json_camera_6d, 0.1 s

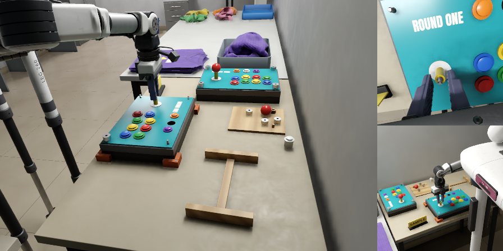R -111 -102 921, 7 85 52, -15 52 -84, 22. Base. Camera 480, -7 -85 -52
{"arm": {"position": [-0.111, -0.102, 0.921], "rotation": [0.987, 0.022, -0.162, -0.149, 0.525, -0.838], "gripper": 0.022}, "base": [0.000, 0.000, 0.000]}

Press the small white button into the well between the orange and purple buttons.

{"arm": {"position": [-0.114, -0.133, 0.902], "rotation": [0.987, 0.022, -0.162, -0.149, 0.524, -0.839], "gripper": 0.022}, "base": [0.000, 0.000, 0.000]}
